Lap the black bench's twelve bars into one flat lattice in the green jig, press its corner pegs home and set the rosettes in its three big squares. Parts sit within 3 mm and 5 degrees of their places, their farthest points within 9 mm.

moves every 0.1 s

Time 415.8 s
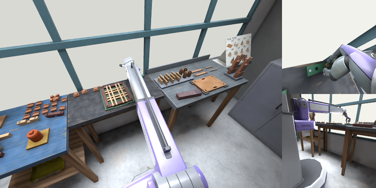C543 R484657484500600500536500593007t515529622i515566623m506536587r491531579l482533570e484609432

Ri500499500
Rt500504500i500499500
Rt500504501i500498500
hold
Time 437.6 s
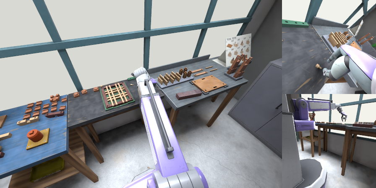C543 R517649427500600500568500574008t515528622i515567623m506536587r492532579l482532571e506603380

hold
hold
R500500500
hold
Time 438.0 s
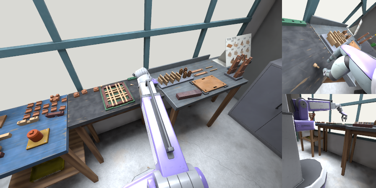C543 R518649427500600500568500573008t515528622i515567623m506536587r492532579l482532571e507603379

hold
R500495500
R500492500499500499500t500501500i500499500
R496493503495500495500
R492496506490500490500
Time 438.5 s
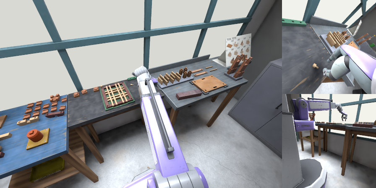C543 R518647427501600499568500573008t515529622i515566623m506536587r492532579l482532571e505601381

R488498510486500485500
R485500512483500482500
R484502513481500480500
R484505513481501480500
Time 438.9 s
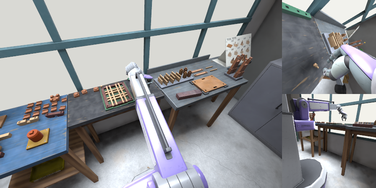C543 R513647431526593475568500573007t515529622i515566623m506536587r492532579l482532571e491602397

R485512512482500481500
R487520510484500484500
R492523506490500489500
R496522503495500495500
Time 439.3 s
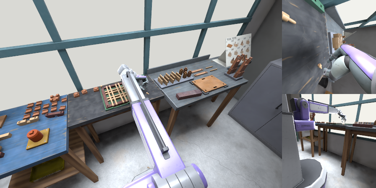C543 R508652434544579457569501573007t515529622i515566623m506536587r492532579l482532571e477613410

R500513500
R501504499500500500500
hold
hold
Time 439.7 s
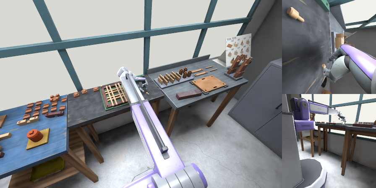C543 R508657434547576455569500573007t515529622i515566623m506536587r492532579l482532571e476617411

hold
R504502499
R507505498
R510508496
R510510494501499500500
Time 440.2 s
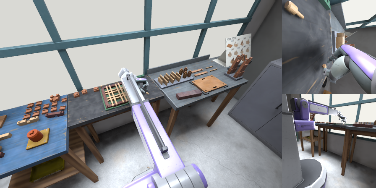C543 R509659434547576455569500573007t515529622i515566623m506536587r492532579l482532571e478618410

R508510494
R506507495
R504504497
R502501498
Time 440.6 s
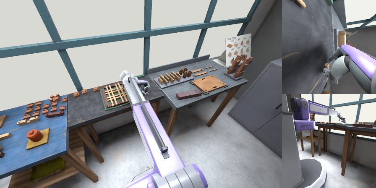C543 R512662432547577457568500573007t515529622i515566623m506536587r492532579l482532571e481621408

hold
Rt501503500i500496499
Rt501504500i501495499
Ri500497499
Rt501504500i500502500
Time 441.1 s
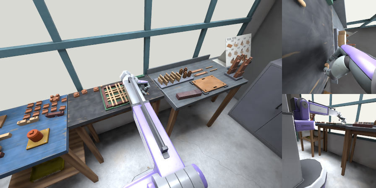C543 R512663432547577456568500573002t514532622i516562622m506536587r492532579l482532571e481621408

Rt501504500i499504501
Rt501505500i499504501
Rt501505500i499507501
Rt501505500
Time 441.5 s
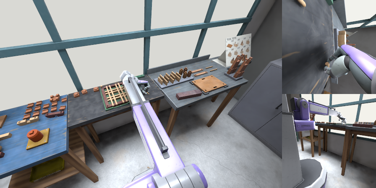C543 R512663432547577456568500573001t514536622i515567623m506536587r492532579l482532571e481621408

Rt501505500i500504500
Rt501505500
Rt501505500
Rt502506499
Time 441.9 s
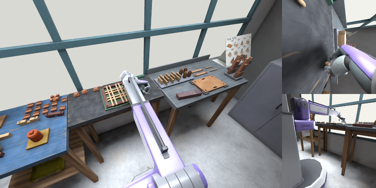C543 R512662432547577456568500573000t513539623i515570623m506537588r492532579l482532571e481621408

Rt502504498i500497500m500499498r500499498l500500499
Rt502505497i500496499m500498496r500499496l501500497
Rl501499496
Rt502506498i501495500m501498496r500499496l501499496
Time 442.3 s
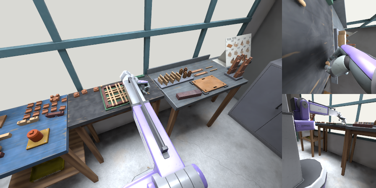C543 R512663432547577456568500573000t514540621i515568622m506536585r492531576l482532567e481621408

Rm501498496r500499496l501499496
Rt501505499i500497500m500498496r500499496
Rt501506498m500498496r500499496l501500497
Rt501507498i500496499m500498496r500499496
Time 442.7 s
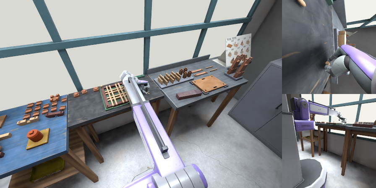C543 R512663432547577457568500573000t514540622i515567623m506536583r492530572l483531564e481621408

Rm500498496
Rm500498496r500500497
hold
Rm500499496
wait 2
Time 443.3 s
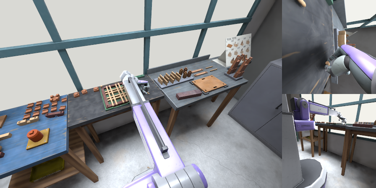C543 R512663432547577456568500573000t514541622i515567622m506535580r492529569l483531562e481621408

R501500500
Rm500498497
hold
hold
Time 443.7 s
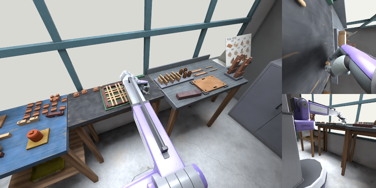C543 R512663432547577456568500573000t514541622i515567623m506534578r492529569l483531562e481622408

R501493499t502508497i501494499m500499497r499500498l501500500
R501484499t502509497i501493499m501499496r499500497l501500498
R501473500t501506498i501496500l501500499
R500468501500500502500m500499499r500500498
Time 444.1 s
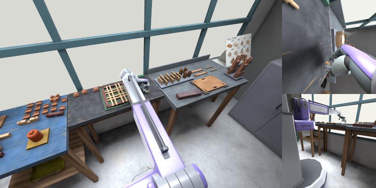C543 R513657432547577457568500573000t515542622i515567623m507534576r492529568l483531560e481617408

R497469506503500506500l501500502
R495474512505499511500i500495499
R493484516506498514500
R493493517507497516500
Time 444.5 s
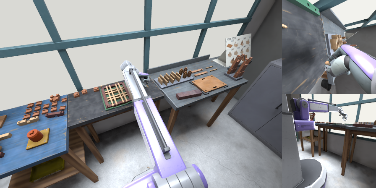C543 R510647437537585461567505574000t515541622i515567623m506534576r492529568l483531561e483604409

R492497517508497516500
R492498517508498516500t500506498i501494499
R492499518508498516500t500508497i501492499m500499499l501500500
R492499518509497516500t500509497i501491499m500499497r500500497l501500499
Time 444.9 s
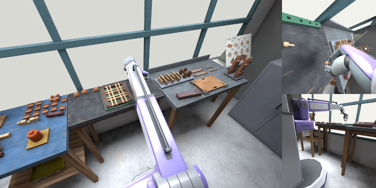C543 R506647444518594472562511577000t515541622i515567623m506533576r492529568l483531561e489599411

R493498517509497516500t500510496i501490498m500499496r500500496l500500498
R493498517509497515500t501512496i502489498m501499496l500500498
R493499517509497515500t501512495m501499496r499500496l500500498
R492500517509497515500
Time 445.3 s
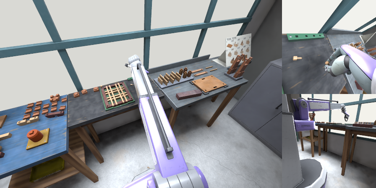C543 R501647452498599484556514582000t514541622i516566623m507533573r492529565l483531558e496597411

R493500517509497515500
R492500517510497515500
R493500517510498515500
R493500516510498515500
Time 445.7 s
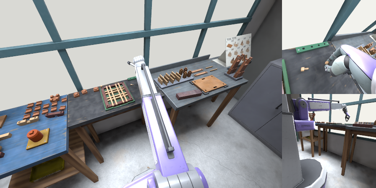C543 R497647460478597496550515586000t514542622i516567623m507533572r492529564l482531557e502598412

R492500517510497515500
R492500517511497515500
R492500517511497515500
R492500517511498515500
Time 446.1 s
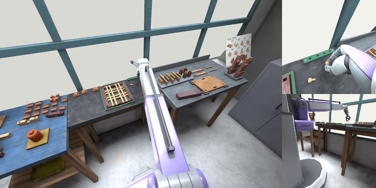C543 R493647467461592507544512589000t514542622i516567623m507533572r492529564l482531557e509603412

R492501517511498515500
R492501517511498514500
R492501517511498514500
R492502517511498514500
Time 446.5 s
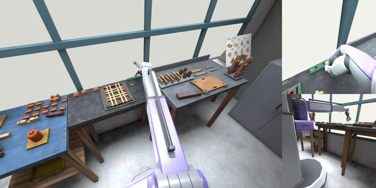C543 R489647476441578519539507592000t514542622i516567623m507533572r492529564l482531557e513610414

R492505517511498513500
R493509515510499511500
R496513509507499508500
R499515503
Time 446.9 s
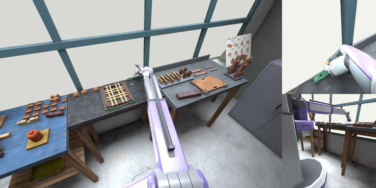C543 R485649482430566527536501593000t514542622i516567623m507533572r492529564l482531557e516620417

R500511500t501507497i500492498m500500498r500500499
Rt501504498i500496499m499500500l501500502
Rm500500502r500501501l501500503
Rm500500504r500501502l501500504
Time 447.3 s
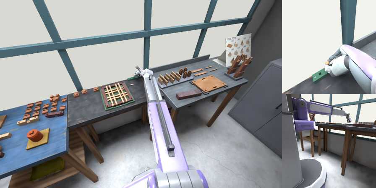C543 R485653482428564527536500593000t515541622i515567623m507533572r492529564l482530558e516623417

Rt500505499r500501503
hold
hold
R500498499
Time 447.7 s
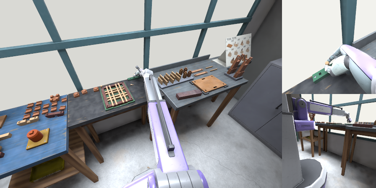C543 R485653482429564527536500593000t515541622i516567623m507533574r492530568l483530560e516623417

Rt500506498m500500503l501501502
R500498499
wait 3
R499501499501500501500
R499503499
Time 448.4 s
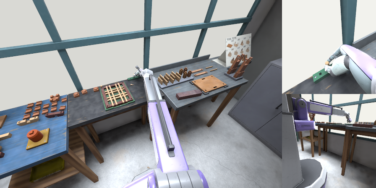C543 R485653482428564527536500593000t515541622i516567623m507533574r492530568l483531562e516623417

R499503499501500500500
R500503499
R500503499
R501502500
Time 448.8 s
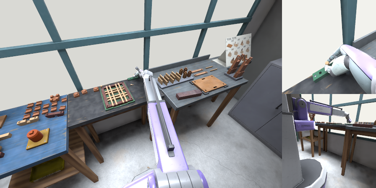C543 R484655482428564528536499593000t515541622i516567623m507533574r492530568l483531562e515625416

hold
hold
R500499499
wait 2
R501500499
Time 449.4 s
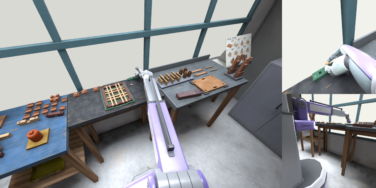C543 R484655482428564528536499593000t515541622i516567623m507533574r492530568l483531562e515625416

R501502499
R500502499
R500502499t499507497
Rt499506498
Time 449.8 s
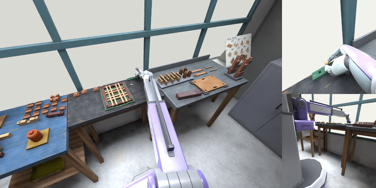C543 R485656482428564528536499593000t515542622i516567623m507533574r492530568l483531562e515626416

Rt499507497i501494499m500500502l501500500
Rt499507497i501493499m500500501r499499498l501500499
Rt499509497i501491499m500500499r499499496l501500498
Rt499510496i501490498m500500498l501500498
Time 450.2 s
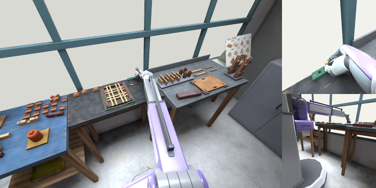C543 R485656482428564528536499593000t515542622i516567623m507533573r492529567l483531560e515626416

R500499500t499511496i501488498m500499497r500500496l501500498
R500497500t500511495
R501496499m500499498r500500497l501500499
R502496498t501510496i501491498
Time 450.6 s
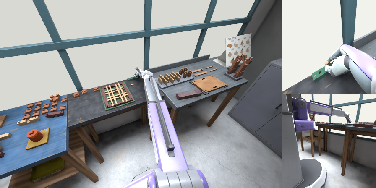C543 R485655482428564528536499593000t514542622i516566623m507533572r492529564l483531557e515625416

R503497497t501506498i501496499
Rt500505498i500497499m500500501r499500500l501500502
Rm500500503r499500502l501500504
Rr500500503
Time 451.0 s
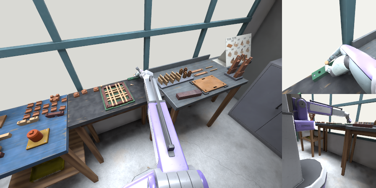C543 R485655482428564528536499593000t514542622i515567623m507533573r492529566l483530559e516625416

Rt501504499i501495500m500500503
hold
R501499499
R501499498
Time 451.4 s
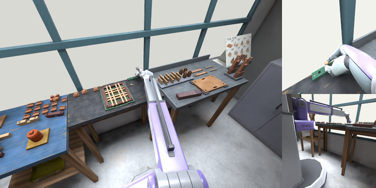C543 R485655482428564528536499593000t514541622i516566623m507533574r492529568l483530560e516625416

R501500498t500507498m500500503r499500500l501501502
R501501499
R501502499
hold
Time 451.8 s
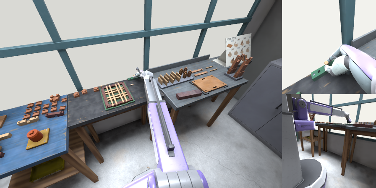C543 R486656481428564528536499593000t514541622i516566623m507533574r492529569l483531561e516626415

R500500499
hold
hold
hold
R501500499
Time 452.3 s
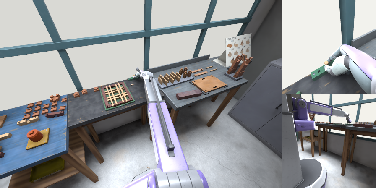C543 R485656481428564528536499593000t514541622i516566623m507533574r492529569l483531561e516626415

R501501499
R500501500
hold
hold
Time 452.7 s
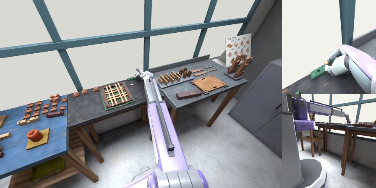C543 R485657482428564528536499593000t514541622i516566623m507533574r492529569l483531561e516627416

hold
R501500499t501507497i500496499
R501501499
hold
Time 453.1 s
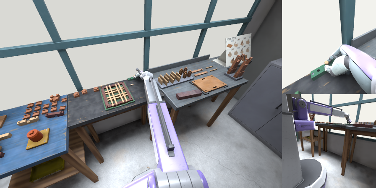C543 R485657481428564528536499593000t515542622i516567623m507533574r492529569l483531561e516627416

hold
hold
R500500499
R500501500
R500502500
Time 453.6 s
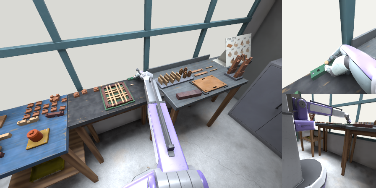C543 R485658482428564528536499593000t515542622i516567623m507533574r492529569l483531561e516627416

R500502499
R500502499t499506498i500493499
Rt498507498i500492499m500500501r500500498l501500500
R500501500t498508497i501490498m500500499r500500497l501500499
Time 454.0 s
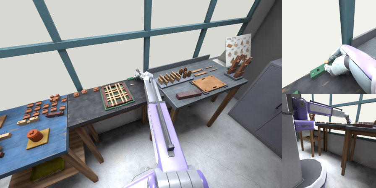C543 R485658482428564528536499593000t516543622i515568623m507533575r492529569l483531561e516628416

Rt498509497i502489498m500499498r500500496l501500498
Rt498510496i502488498m500499497r500500496l501500497
R500500500t499505498i501494499m500500499r500500499l500500499
R500499500t500500499i499500500m500500501r500500502l500500502
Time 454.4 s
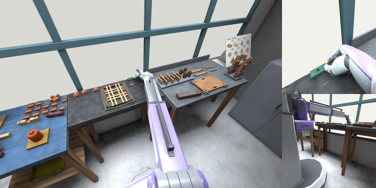C543 R486658482428564528536499593000t516542622i516567623m507533573r492529566l483531558e516628416

Rt500499500i499501500
Rt500499500i500501500
Rt500499500i500501500
Rt500499500i500501500
